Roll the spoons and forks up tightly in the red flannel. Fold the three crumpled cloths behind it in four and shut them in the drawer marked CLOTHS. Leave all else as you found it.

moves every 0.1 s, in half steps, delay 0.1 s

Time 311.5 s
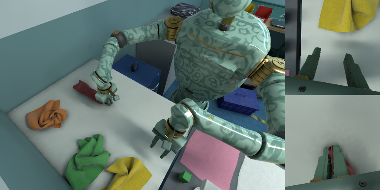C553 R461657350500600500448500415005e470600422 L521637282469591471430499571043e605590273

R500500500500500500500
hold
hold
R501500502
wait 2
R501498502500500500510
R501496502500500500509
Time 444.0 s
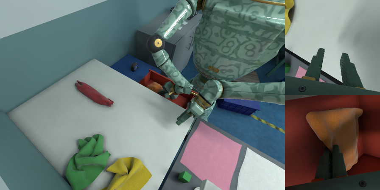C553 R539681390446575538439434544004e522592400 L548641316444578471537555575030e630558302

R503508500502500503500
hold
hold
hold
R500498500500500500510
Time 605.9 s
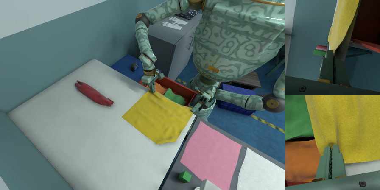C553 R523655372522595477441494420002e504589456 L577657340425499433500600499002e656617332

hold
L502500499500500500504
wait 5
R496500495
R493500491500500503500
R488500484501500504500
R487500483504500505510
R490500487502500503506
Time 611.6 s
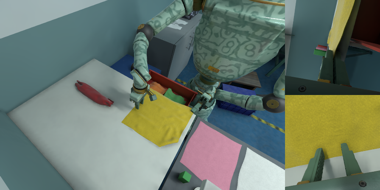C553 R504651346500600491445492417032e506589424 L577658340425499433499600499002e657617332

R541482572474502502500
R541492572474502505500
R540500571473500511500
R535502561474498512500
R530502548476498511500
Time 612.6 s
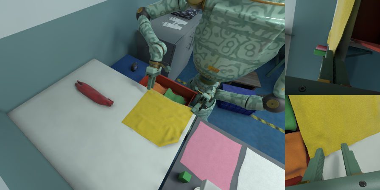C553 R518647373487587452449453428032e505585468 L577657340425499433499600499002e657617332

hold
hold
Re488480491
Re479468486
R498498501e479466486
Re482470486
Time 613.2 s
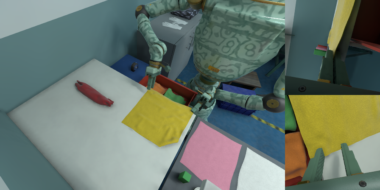C553 R518648373487587452449453428032e503581466 L577658340425499433499600499002e656617332

R498498501e483468485
Re485472484
hold
Re495490494
hold
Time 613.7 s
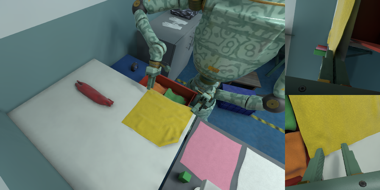C553 R518648373488587452449453428032e499575463 L577658340425499433499600499002e657618332

hold
hold
R505502509494500505500
R509504518486500508500
R512506526477498513500
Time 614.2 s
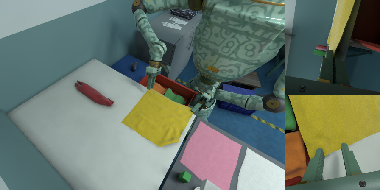C553 R518648374487586451450451429032e499574464 L577658340425499433499600499002e657617332

R516510528471498518500
R515512526469498519500
R513512520469498519500
R509516515469498522500
R509520511469498522500
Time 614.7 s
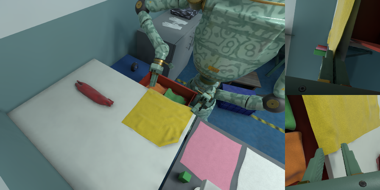C553 R522651380476569431459429443032e504577474 L577658340425499433499600499002e657617332

R505522509469498522500
R504522505469500522500
R500518497472500519500
R497512492477500516500
R493508488484500512500
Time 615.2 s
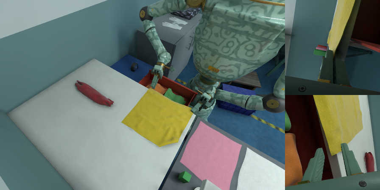C553 R523656382466542416475410465032e511588476 L577657340425499433500600499002e657617332

R492506486489500509500
hold
hold
R500498500
hold
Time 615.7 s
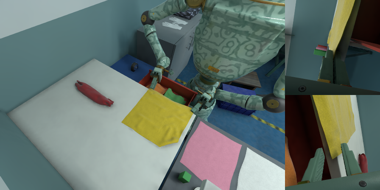C553 R521658380463532413480406473032e513592475 L577658340425499433499600499002e657617332

hold
hold
R497498500
R497500500498500501500
hold
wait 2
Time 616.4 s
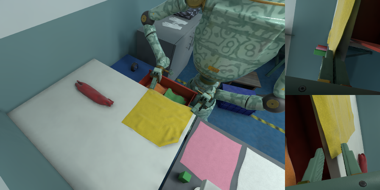C553 R521658380463532413481405474032e513592474 L577658340425499433499600499002e657617332

R498498497501502502500
R496498495501506502497
R495496494501506502500
R496496495501506502494
R498494497501504502500
R500492500500502500494
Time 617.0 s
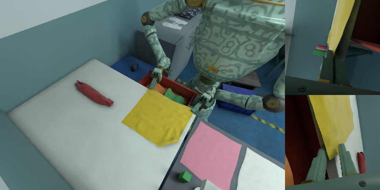C553 R520657379459532414481405474023e513593474 L577658340425499433499600499002e657617332

R501492502
R502494503500500500494
R502496503
R501498502500500500497
R501500502
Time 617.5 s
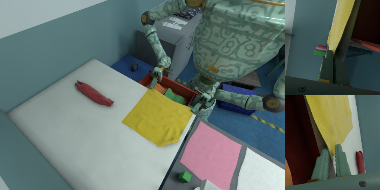C553 R520656379459532415481406473012e513592474 L577658340425499433499600499002e657617332

R502502503
R502502503
R501504502500500500497
R501504502
hold
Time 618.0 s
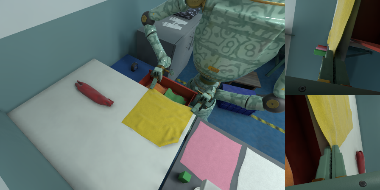C553 R520656379459532415481405474002e513593475 L577658340425499433499600499002e657617332

hold
R501502502500500500497
hold
hold
R500502500502500499504
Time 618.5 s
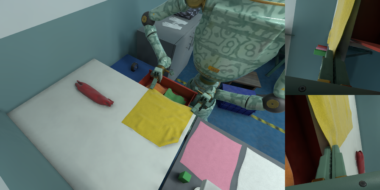C553 R521657379459532415481405474002e514593475 L577658340425499433499600499002e657617332

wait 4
R500492500506500495500 L500490500508502494500
R502480499513500490500 L500478500515502491500
R499466496517498487500e473456501 L498468497523502484500
R496458495521498484500 L495462496527502482500
R494456495522498483500 L492458496530502480500
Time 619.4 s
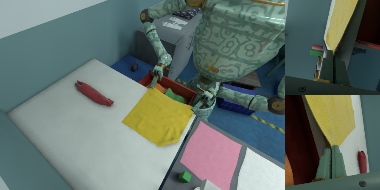C553 R521653379461541417476409467002e510588475 L577654340425511435506599510002e658614327

R495456494522498483500 L492460496530502480500e502468458
R492458493521498484500 L491460495530502480500e498468461
R488460494521498484500 L488462494530502480500e497470467
R485460494519498482500 L484462495531502481500e495470471
R484458495519498482500 L484462495531502481500e492470473
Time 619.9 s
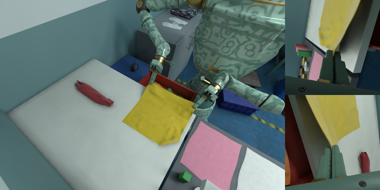C553 R518641377470561427464422449002e504575476 L574643339429542443525590536002e659606316

R484458495522498483500 L484458495530504480500e489468473
R485456497522498483500 L485456497530504480500e485468474
R483450498521500481500 L483452498532502480500e479466476
R483446498522500480500 L484448499532502480500e473462475
R483442498522498480500 L483442501531504478500
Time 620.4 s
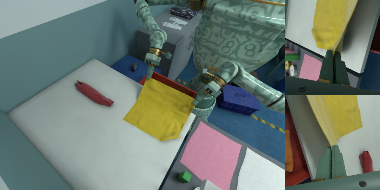C553 R514630376482577439454439436002e501564475 L569632337438568460540571558002e656598309

R483438498522498480500 L481440502530502480500
R481434502522500480500 L481436502531502481500
R482432503522500480500 L482436503529502482500
R484432502522500480500 L484434505529502482500
R487432503522500483500 L485434507527500482500
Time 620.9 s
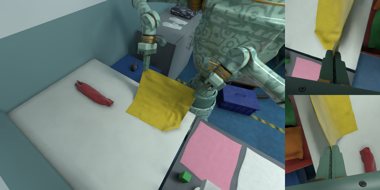C553 R509613376497590456446461425002e499558473 L564616337451585483552544573002e647585303

R486430505521500484500 L488432507525500483500
R488430507519500485500 L491430507523500484500
R489430506519500488500 L492428509522500486500
R489430506519500488500 L492428509519502485500
R492430503515500491500 L495426506516502488500
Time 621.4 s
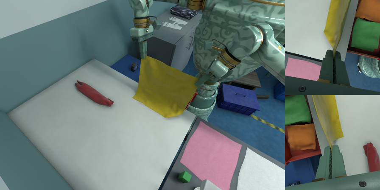C553 R506594378510595472443482420002e496554465 L561598339464593503556519580002e638568300

R494430502512502493500e492468471 L500428503513500490500e484446499
R498436501509502495500 L501436502508500494500
R500446500 L501446502505500496500
R500460500503500498500 L500460500503500498500
R500472500 L500470500
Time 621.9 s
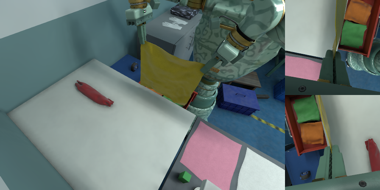C553 R505577378516597481442493419002e494547458 L560580340471595513558507581002e634553300

R500484500 L500484500
hold
hold
hold
hold
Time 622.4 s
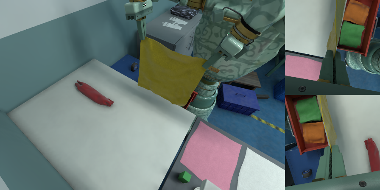C553 R504573378517597482442495418002e494545457 L560576340472595514558506581002e634550300

hold
hold
hold
hold
hold
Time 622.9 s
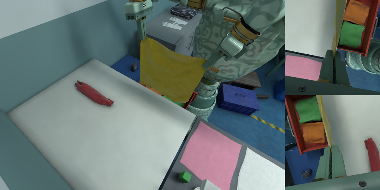C553 R504573378517597481442494418002e494545457 L560576340472595514558506581002e634550300

hold
hold
hold
hold
hold
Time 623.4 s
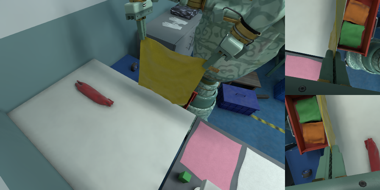C553 R504573378517597481442494418002e494545457 L560576340472595513558506581002e634550300

hold
hold
hold
hold
hold
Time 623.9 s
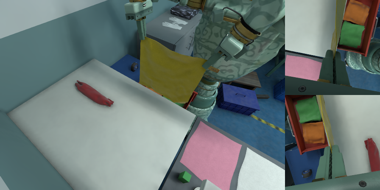C553 R504573378517597481442494418002e494545457 L560576340472595513558506581002e634550300

R498512497502500499500 L498510497
R494526492 L494524492502500499500
R489536483505500496500 L489536483505500496500
R483540475509500495500 L483540475509500495500
R478540469512500493500 L478538469514500492500
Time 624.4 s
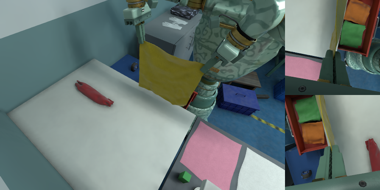C553 R503578376519597483442497418002e494547455 L559581338473595515558504581002e634554300

R476534466515500491500 L476534466515500491500
R476534466513500490500 L474532467513498490500
R476534466509500493500 L474534467511498491500
R475538468509502495500 L476538466508500494500
R475538468508502497500 L476538466505500496500
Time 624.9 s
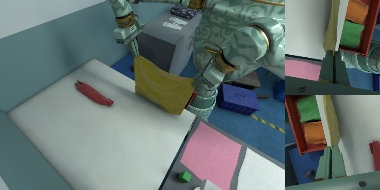C553 R497588367527596495443512419002e493550441 L552591329481594527557488581002e630560302

R477540467505500496500 L477540467506500498500e481528518
R478540469503500498500 L478540469
R478542469 L478542469502498499500
R477542467 L475542468
R477544467 L475544468498500501500
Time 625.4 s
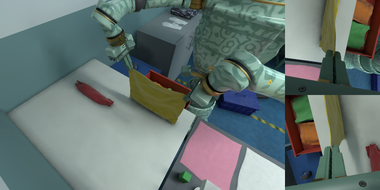C553 R491599359530595500443518420002e495554428 L546602320484594532557483580002e625566307

R478544469498500504500 L477544470497500502500
R478544469496500505500 L478544469495500504500
R480542470494500505500 L478542469494500505500
R479538473494500505500 L479538473494498505500
R483534478494500505500 L483534478494498505500
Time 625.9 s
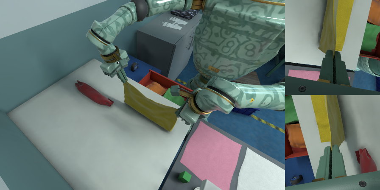C553 R485611350529596498443516419002e498560418 L540614312483594530558485580002e619570312

R489526483494500505500 L488526484494500505500
R491518489 L493516488
R495508494 L495508494
L499502498498500501500
R500498500498500501500
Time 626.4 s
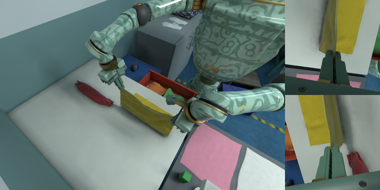C553 R482618346526596495443511419002e500564414 L537620308481594527558489581002e617571315

hold
hold
hold
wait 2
R504498502 L500496503
hold
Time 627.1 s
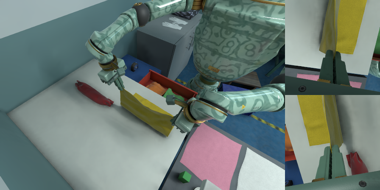C553 R482618346526596494443511419002e500564414 L537620307480594526558490581002e617571315

R501498502
hold
hold
hold
hold
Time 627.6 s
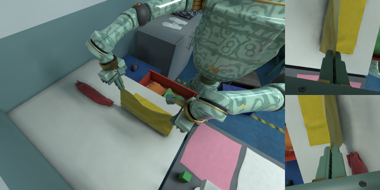C553 R482617346526596494443511419002e500564414 L537620308480594526558490581002e617571315

hold
R494502492497500502500 L491504489497500502500
R488506484494500505500 L483508478492500506500
R484516479486500511500 L478516472485500509500
R485524481478500517500 L479524473477498516500
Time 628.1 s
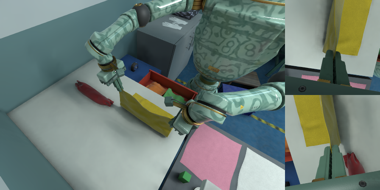C553 R480618344524597491443507418002e501564413 L535621305478595523558494581002e615571316

R496528501472500519500 L494526492472498519500
R512528521470500520500 L511524514472500522500
R523530533472500519500 L520524530475500520500
R526532533475500517500 L523526533478500517500
R523534533478500514500 L522532531479500516500
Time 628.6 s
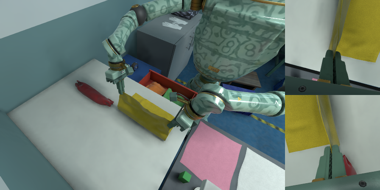C553 R481626347506595468444477421002e497571432 L535628306462593499556523579002e626580311

R523536533480500513500 L520534530481500515500
R523536533480500513500 L520532530481500515500
R523536533480500513500 L520534530480500513500
R523536533480500513500 L519534528480500513500
R522536531480500513500 L518532527481500515500
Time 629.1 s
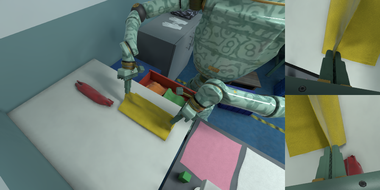C553 R487636355494587451448456427002e498576452 L540637314450585483552545573002e638591311

R523536530480500513500 L520532525481500515500
R523536530481498515500 L520534525481500515500
R523536530481498515500 L518534527480500513500
R520536530481500512500 L517532525483500513500
R517534525485500509500 L517530522484500512500
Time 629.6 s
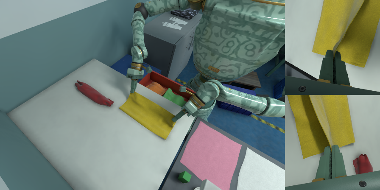C553 R493646363485576436455437436002e502579465 L545646321440574469545563563002e646601315

R515530519489500509500 L515528519487500510500
R511522514491500507500 L510520513492498506500
R509516511494500505500 L507514509495498504500
R505508506 L505508506
R501502502
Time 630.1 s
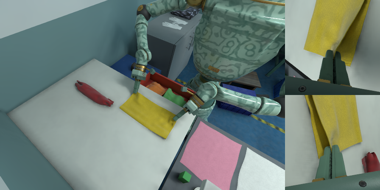C553 R496652367481569430459430442002e506583472 L548652325436567463541571558002e650607320

L500500500
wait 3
R498498497500500500510 L498498497500500500510
R496496495500500500515 L496496495498500501515e495492491
R496490495 L499490496e497492490
R498482501 L504480499500500500503e504494492
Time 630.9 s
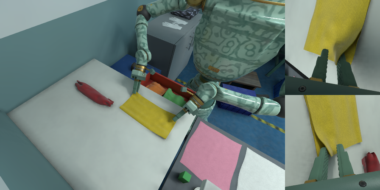C553 R496652367480569430459430442017e506583471 L548652324436567463540571558017e650607319

R503468518 L521464511
R509458531500500500508 L538450519502500499504
R513460530505506496500 L543450512511492494500
R516470521508512491504 L537456499521484491503
R513480510510516487500 L528464491527478489500
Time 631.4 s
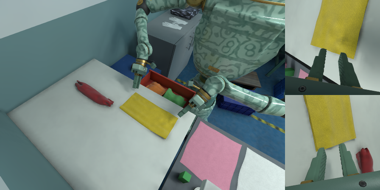C553 R497644371480570431457431442025e505576476 L554642327437569464540569561024e654606317

R509486505511518484506 L523472490531474488503
R510488503512520483500 L521474491534472489500
R510488500513522485506 L521474488535472490503
R511484494513526485500e490506475 L520468480535472490500
R513482490513530485507 L517460469534470491504
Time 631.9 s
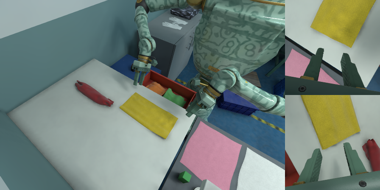C553 R499640373479579443439444445041e504575474 L560634324451583473528544585033e654605317

R515480486512534486500 L510456457532470493500
R518482484511534484505 L504456449531470494500
R518484484509532485500 L499458450526474498500
R515486483507528489500 L497466457522480498503
R510490487504520492500 L497474467514486499500
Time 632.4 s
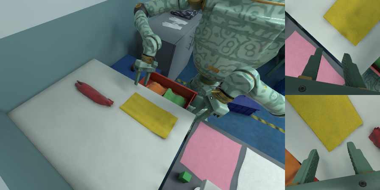C553 R503635369477588458417459461053e502580464 L563624313461591487505517598037e651598311

R508494491504514495500 L499480476510490500500
R505496496 L500488487506494501500
R502498499500502500503
hold
hold
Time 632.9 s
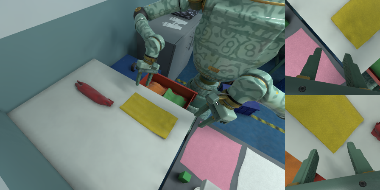C553 R505634367476590462412464470054e502582459 L562620307462592492497508600040e650595309

hold
hold
hold
R504500492502510496500
R507500479507520492504
R513502467509530488500 L500500500
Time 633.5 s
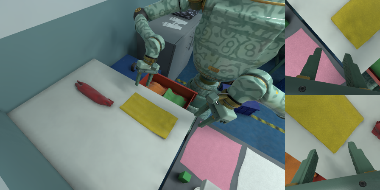C553 R505634366476590465410466474058e502583458 L562620308462592491497508600040e650595309

R515504461510538487500
R514508456512542486500
R514510456511542484503
R516512455509542485500
R516514455509542485500
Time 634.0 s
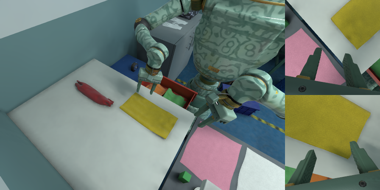C553 R509636355480596482402480505063e503588438 L562620308462592491497508600040e650595309

R514516456508542484500
R514520456507542482500
R514522456507540482500
R514528456507540482500
R515538458505540484500
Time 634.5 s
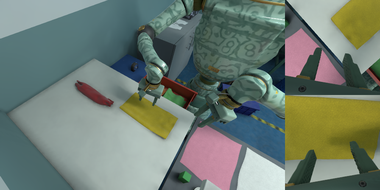C553 R513642343491600496409494541063e508590420 L562620308462592491497508600040e650595309

R513546462505536486500
R509548475503522490500
R503546490
R499538498
R498528501498500501500
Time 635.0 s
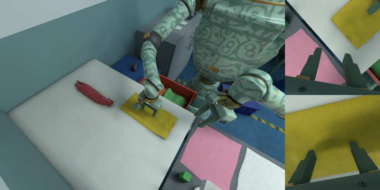C553 R515654337500600500419500559063e516593409 L562620308462592491497508600040e650595309

R500514500
hold
hold
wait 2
R501502502500500500495
hold
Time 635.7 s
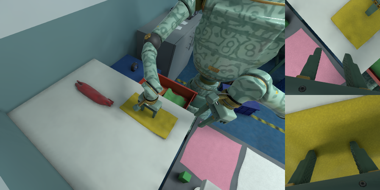C553 R515657336500600500419500559063e517594409 L562620308462592491497508600040e650595309

hold
hold
R500502503501500502494
hold
hold
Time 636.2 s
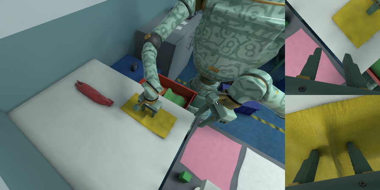C553 R515657336500600500420500559052e517594409 L562620308462592491497508600040e650595309

R500502500500500500494
hold
hold
R500502503500500500494
hold
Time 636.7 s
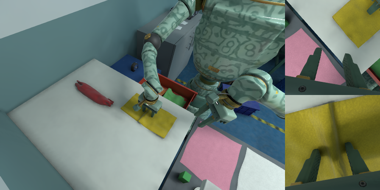C553 R515657336500600500420500559046e517594409 L562620308462592491497508600040e650595309

hold
R500502503501500502494
hold
hold
R500502500500498500494
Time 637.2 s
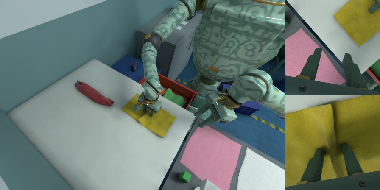C553 R515657337500600500420500560035e517594409 L562620308462592491497508600040e650595309

hold
hold
R500502503500500500494
hold
hold
